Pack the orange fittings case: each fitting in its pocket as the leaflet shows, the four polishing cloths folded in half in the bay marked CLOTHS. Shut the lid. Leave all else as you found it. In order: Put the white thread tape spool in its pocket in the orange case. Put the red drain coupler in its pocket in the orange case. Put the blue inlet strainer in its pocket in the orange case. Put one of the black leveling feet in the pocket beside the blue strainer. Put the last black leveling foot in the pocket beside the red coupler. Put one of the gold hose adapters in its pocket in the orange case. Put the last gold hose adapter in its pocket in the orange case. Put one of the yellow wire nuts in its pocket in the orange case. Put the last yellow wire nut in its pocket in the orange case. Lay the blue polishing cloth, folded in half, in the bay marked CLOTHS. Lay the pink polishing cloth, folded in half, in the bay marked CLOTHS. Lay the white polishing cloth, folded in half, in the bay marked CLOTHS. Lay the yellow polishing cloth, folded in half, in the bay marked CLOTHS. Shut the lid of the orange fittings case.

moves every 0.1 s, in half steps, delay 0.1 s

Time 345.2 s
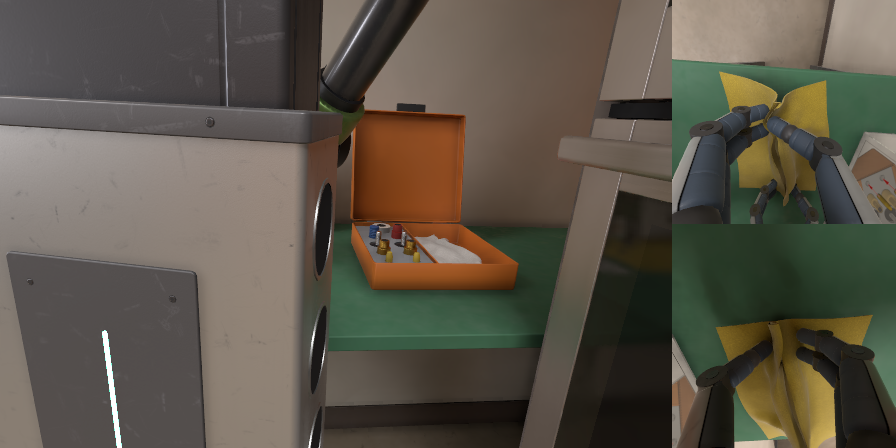C516 R430581484500600498514498401022t500480645i512521646m488519647e490510404 L386571476500600499492501600000t500491640i512476645m488477645e419532381

Rt500505500i500496500m500495500
Rt500505500i500496500m500495500
Rt500505500i500496500m500495500
Rt500505500i500496500m500495500
Rt500505500i500496500m500495500
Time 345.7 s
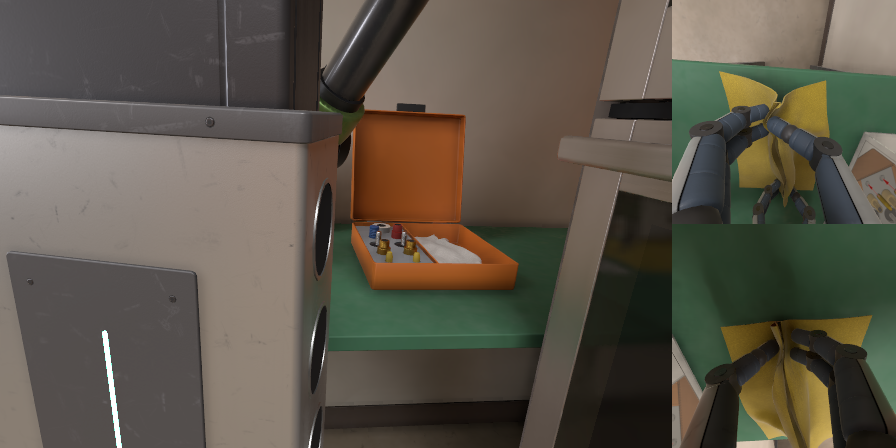C516 R430581484500600498514498401009t500488645i512515646m488512647e490510404 L386571476500600499492501600000t500491640i512476645m488477645e419532381

Rt500505500i500496500m500495500
Rt500505500i500496500m500495500
Rt500505500i500496500m500495500
Rt500506500i500496501m500494500
Rt500506499i500495500m500493499
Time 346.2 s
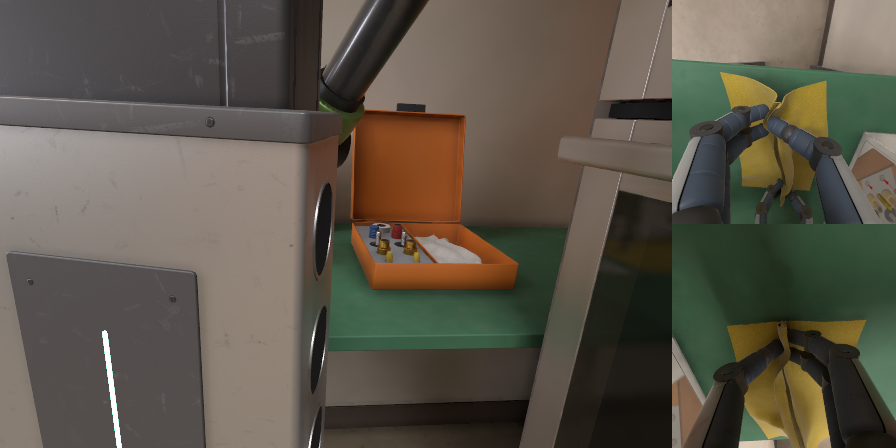C516 R430581484500600498514498401000t500493647i512511647m488508648e490510404 L386571476500600499492501600000t500491640i512476645m488477645e419532381

Rt500502499i500494500m500492499
Ri500492499m500496498
Ri500492499
Ri500492499
Rt500510496i500493497m500491497
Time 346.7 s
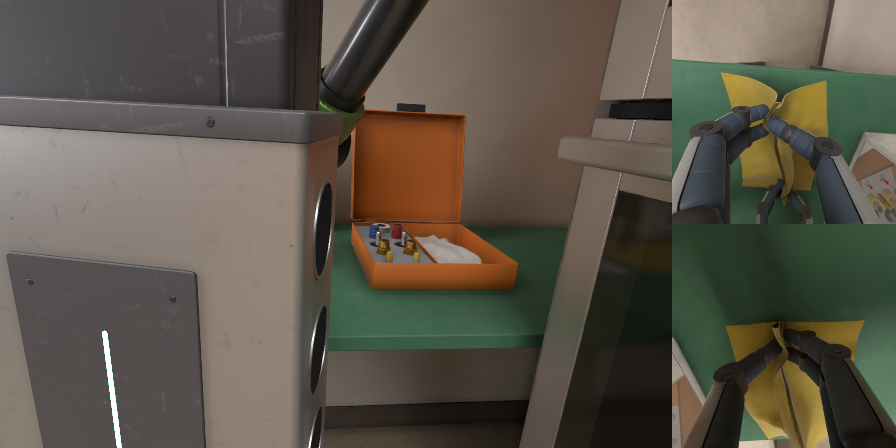C516 R430581484500600498514498401000t500490647i512507649m488507648e490510404 L386571476500600499492501600000t500491640i512476645m488477645e419532381

Rt500516492i500490494m500486494
Rt500520490i500486492m500483493
hold
hold
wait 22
R503486497 L501496497
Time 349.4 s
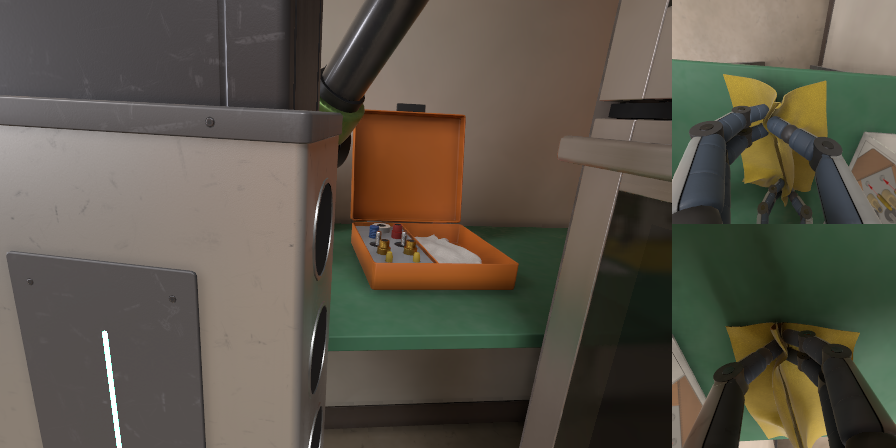C516 R430581484500600498514498401000t500492647i512506647m488505648e490510404 L386571476500600499492501600000t500491640i512476645m488477645e419532381

R503474497 L501494497
R503460497 L501490497
R503452497 L501486497
R504446499 L502478499
R504442499 L502468499
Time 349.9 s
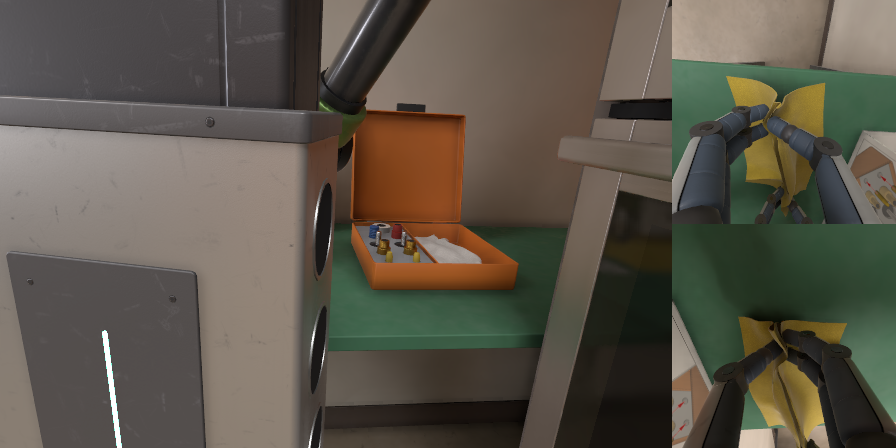C516 R431573483500600498514498401000t500492647i512506647m488505648e491511403 L386569476500600499492501600000t500491640i512476645m488477645e419532381

R506438498 L502460499
R506434498 L501452497
R506430498 L501448497
R505428496 L501444497
R505428494502502499500 L502442499
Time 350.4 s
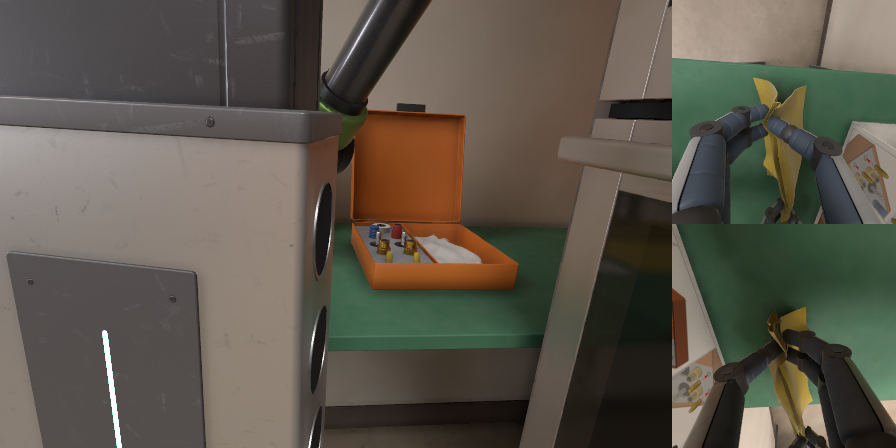C516 R431560484500600498514498401000t500492647i512506647m488505648e491512403 L386560476500600499492501600000t500491640i512476645m488477645e418532384

R504428492 L501438502
R505430490 L501436502500498500500
R505430490500502500500 L501434502
R505432490500502500500 L503432501
R505436488503504501500 L503434501502498499500
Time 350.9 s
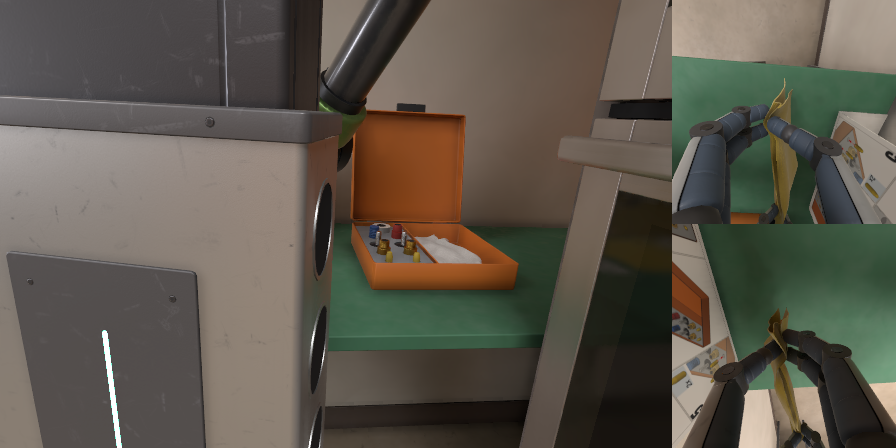C516 R432545482500600499513499401000t500492647i512506647m488505648e491511403 L386547477500600499491501600000t500491640i512476645m488477645e416531389

R505440488 L501436504
R505446488i500487494 L501440504
R505452488500502500500 L501444502
R503460491 L501452502
R502474493500502500500 L500466500
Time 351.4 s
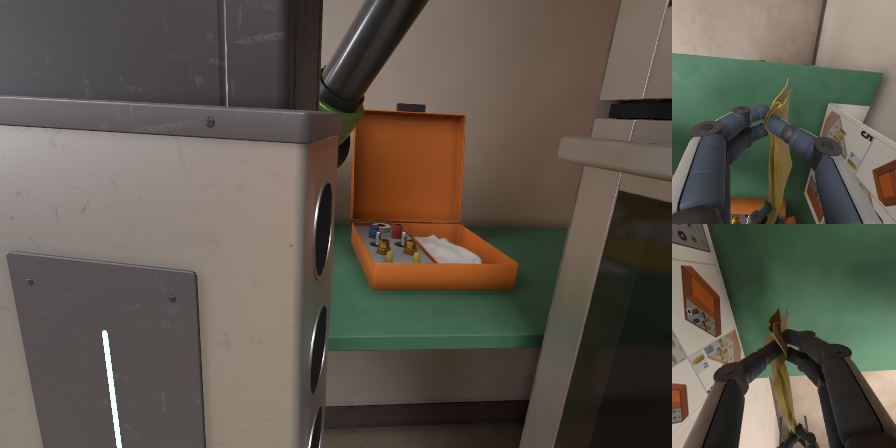C516 R432534480499600500511500401000t500492647i512506647m488505648e489510403 L386535478500600500490500600000t500491640i512476645m488477645e413530396

R503486495 L502482499
hold
hold
hold
hold
hold
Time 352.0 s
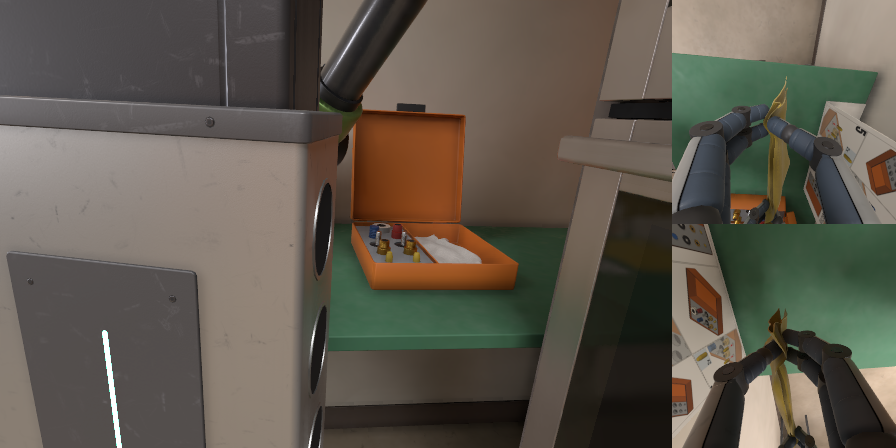C516 R433533480500600500510500401000t500492647i512506647m488505648e489510403 L386533478500600500490500600000t500491640i512476645m488477645e413529397

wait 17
B500500496
B499502487
B499504473
B498506459
B498507446
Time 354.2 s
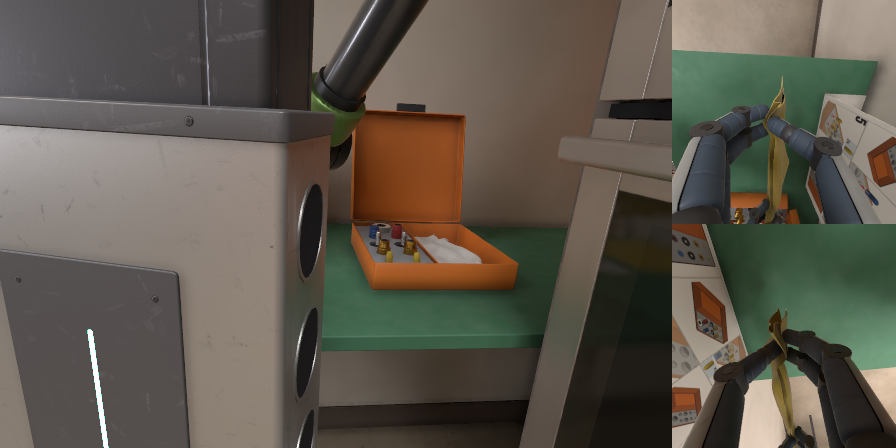C516 R440533482500600500503500400000t500492647i512506647m488505648e491510402 L393533484500600500497500600000t500491640i512476645m488477645e415529401

B497508436
B497509429
B496510423
B496511420
B496511420
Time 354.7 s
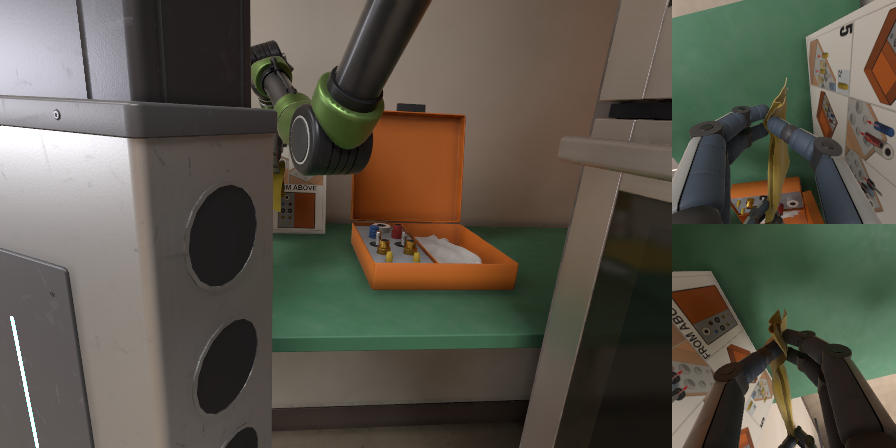C516 R470533485500600500478500402000t500492647i512506647m488505648e500510395 L426533499500600500523500597000t500491640i512476645m488477645e425529413

B497510424
B497509429
B497508436
B497507446
B498506459
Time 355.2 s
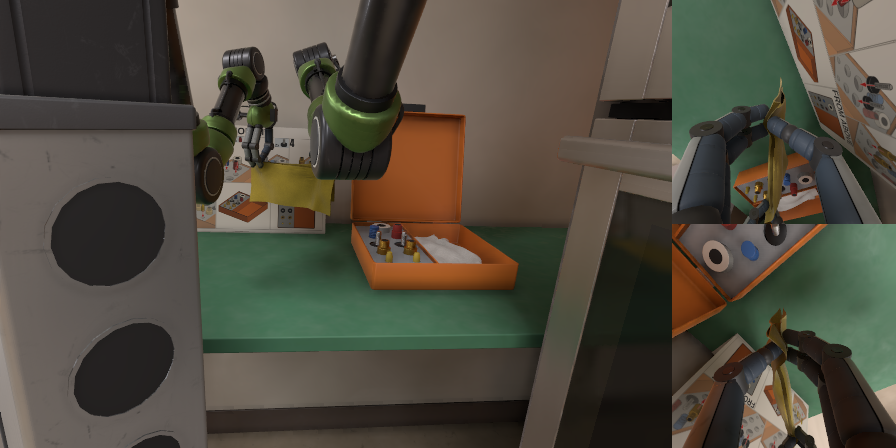C516 R501533481500600500454500411000t500492647i512506647m488505648e505510386 L461533505500600500547500589000t500491640i512476645m488477645e438529422

B499504473
B500502487
hold
hold
hold
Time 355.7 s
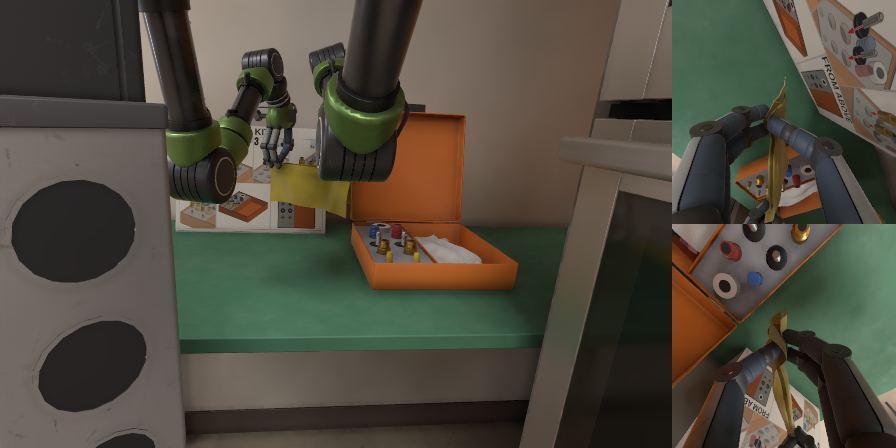C516 R504533480500600500451500413000t500492647i512506647m488505648e506510385 L465533506500600500550500587000t500491640i512476645m488477645e440529424

hold
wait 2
R511498483500506500500 L516498489500506500500
R521498466500512500500 L532498481502512501500
R532498451500518500500 L549496472502518501500
R538498444500520500500 L559496469502520501500
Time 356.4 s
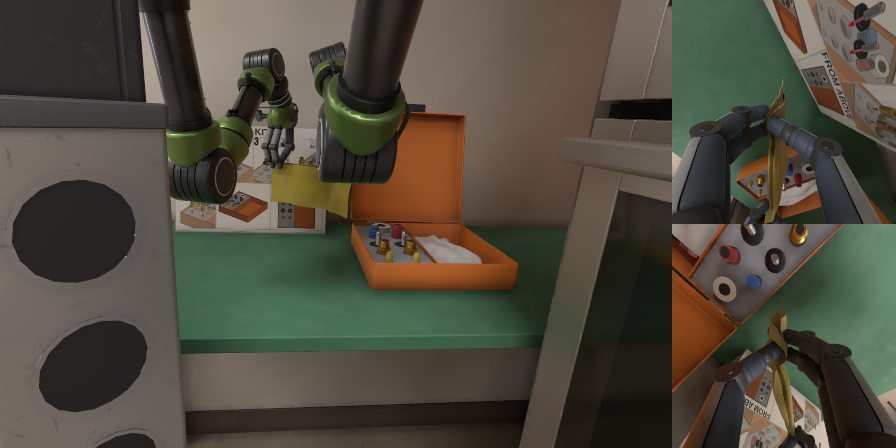C516 R506533477500600500448500415000t500492647i512506647m488505648e507512382 L468533504500600500553500585000t500491640i512476645m488477645e441530423

R542498442500524500500 L564496469502522501500
R545498438500524500500 L570498468502524501500
R547498438500526500500 L575496467503526500500
R550496438498528499500 L580496468503528500500
R553496440498530499500 L586496470503530500500
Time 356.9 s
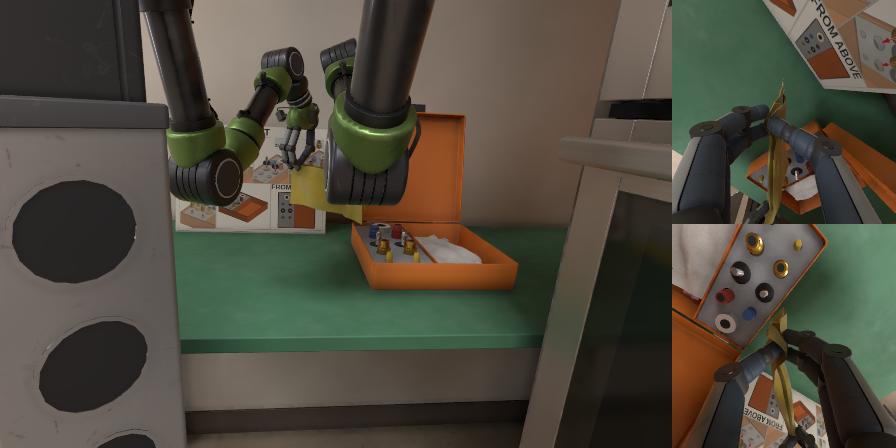C516 R515533465500600501434501425000t500492647i512506647m488505648e510518374 L482532498499600502566499575000t500491640i512476645m488477645e444530422

R555496441498530499500 L590496471502530501500
R555498444500530500500 L596496473502530501500
R557496448500530500500 L598496474502530501500
R558496451500532500500 L601496476504532501500
R559496452498532499500 L604496479504532501500
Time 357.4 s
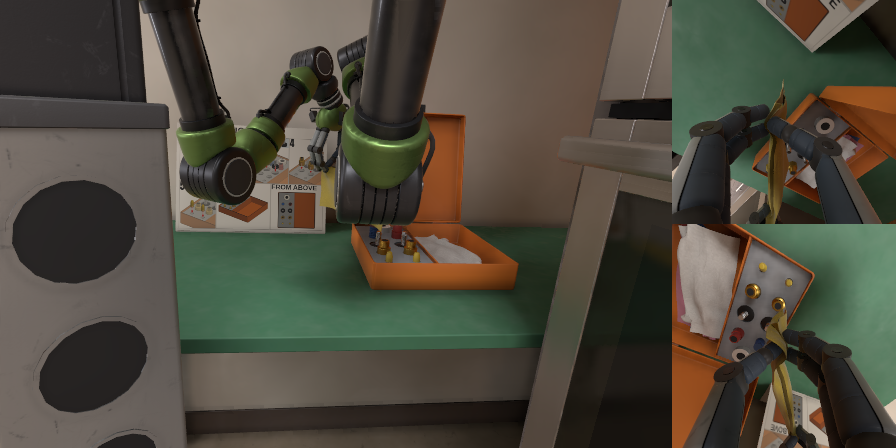C516 R527532454500600501419500441000t500492647i512506647m488505648e514521369 L502532493498600504581500558000t500491640i512476645m488477645e451528424

R560496455498532499500 L609496480503532500500
R560496461498532499500 L611496484502532501500
R563496470500530500500 L608496490502530501500
R563496480500528500500 L609498495503528500500
R567498491500526500500 L607498501503526500500
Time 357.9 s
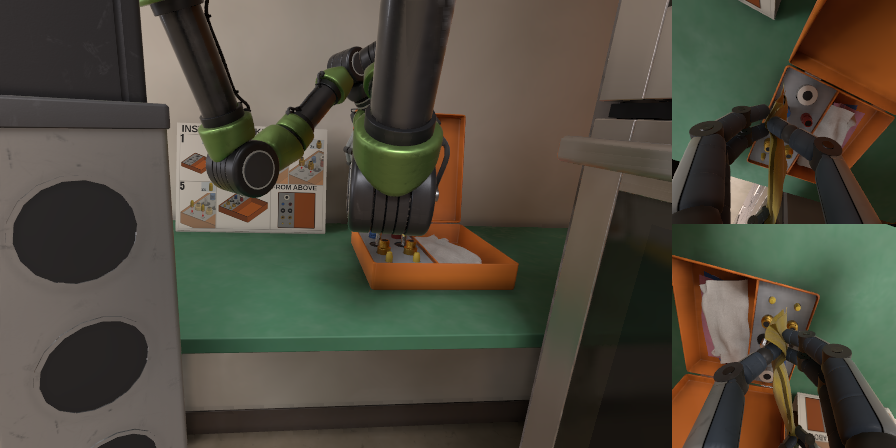C516 R540532446500600501408500462000t500492647i512506647m488505648e518522366 L525531490497600506592500538000t500491640i512476645m488477645e462524429

R570500498498524499500 L606500506503524500500
R572502502498522499500 L604500509503522500500
R573504503498520499500 L603502511503520500500
R574502506500518500500 L600502511501518498500
R575502507500516500500 L598504510501514498500
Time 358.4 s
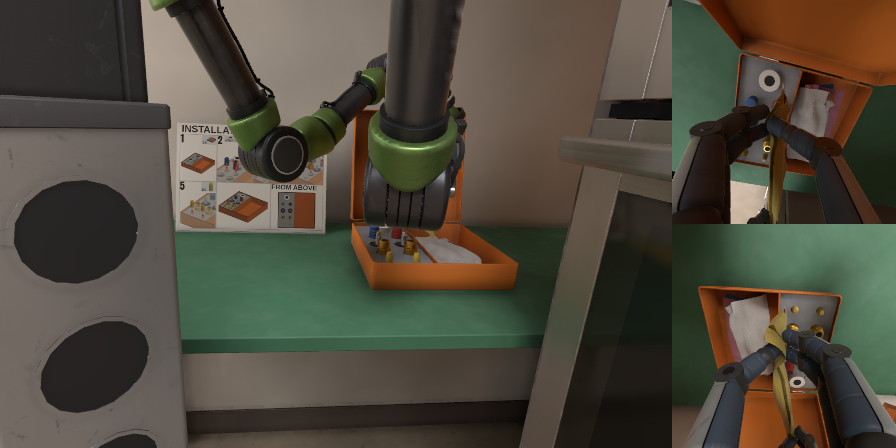C516 R556532446500600500402500479000t500492646i512506647m488505648e524520370 L550532492498600508598500521000t500491640i512476645m488477645e475516435

R575504507500512500500 L593504510501512498500
R574504509501510498500 L588504510503510500500
R571506506501508498500 L584504509501510498500
R568506507501508498500 L580506508501508498500
R565506507 L572506507501506498500
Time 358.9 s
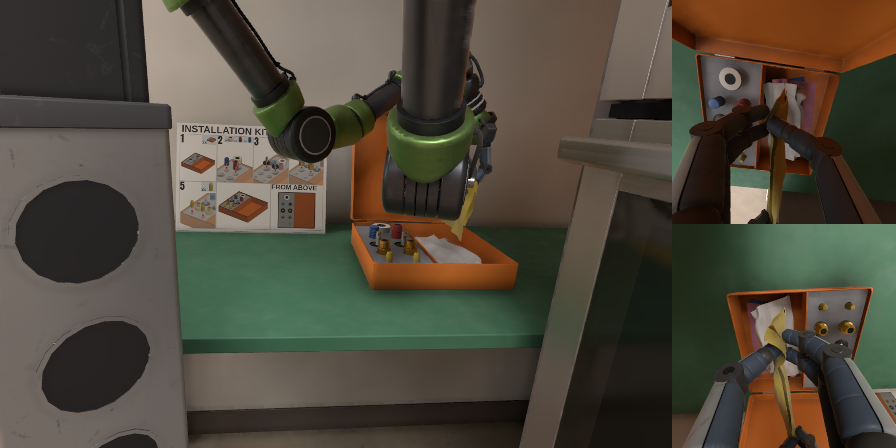C516 R571533448500600500401500486000t500492646i512506647m488505648e530517373 L567533495498600508599500514000t500491640i512476645m488477645e487507439

R562506507501506498500 L567506508501504498500
R555506507 L560506508501504498500
R549504505 L552504504
R532504504500502500500 L533502503
R517500501
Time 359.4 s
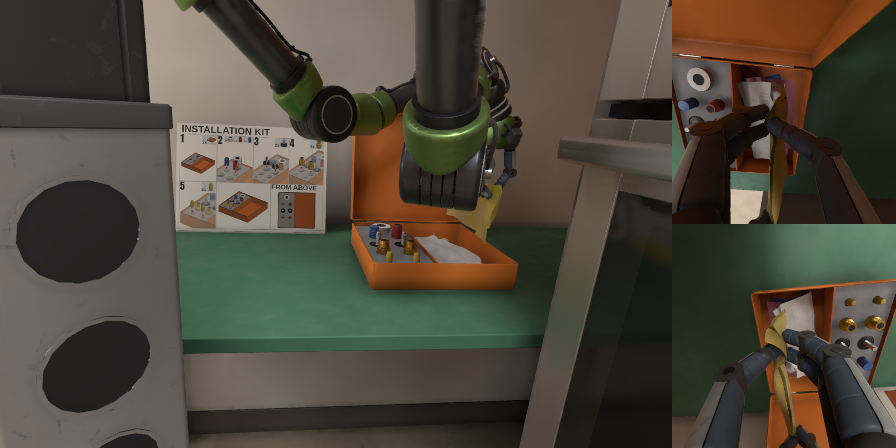C516 R583535450500600500401500489000t500492646i512506647m488505648e535515375 L581535497499600508599500511000t500491640i512476645m488477645e495499442

hold
hold
hold
L498498499
hold
